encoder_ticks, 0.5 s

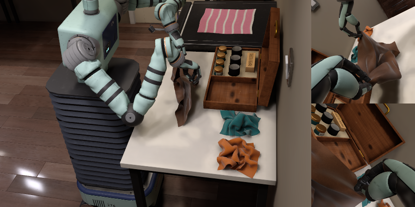R joints 45 22 -11 123 90 -146 79, 477 -136 181, 1 0 -100, 93 36 0, 0, tips 11 44 100, 18 36 101, 3 48 106. L joints 77 51 -58 133 87 -92 82, 393 31 183, 0 0 -100, -73 68 0, 0, tips 14 -36 103, 18 -47 105, 3 -45 104. Torso joints 241. Base. Camera 714 -1374 1087, -24 74 -62, 97 23 -10
2557,2303,1928,3451,3068,388,2949,0,11,44,100,18,36,101,3,48,106,2924,2628,1387,3558,3033,1005,2977,0,14,-36,103,18,-47,105,3,-45,104,241,0,0,2048

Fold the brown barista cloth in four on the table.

2736,2522,1777,3489,3260,430,3249,0,16,60,90,16,28,96,4,36,100,3009,2706,1428,3531,3163,969,3019,0,16,-60,89,16,-28,96,4,-38,100,242,0,0,2048
